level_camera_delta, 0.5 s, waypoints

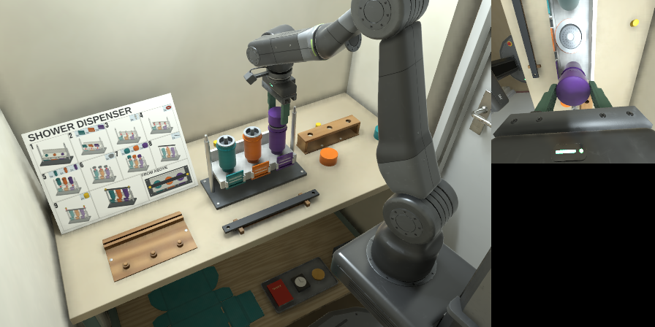R 73 682 965, 0 100 0, -47 0 88, 58. Base. Camera 907, -2 67 74, 100 3 0

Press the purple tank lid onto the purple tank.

R499510500500500500490 B500500500
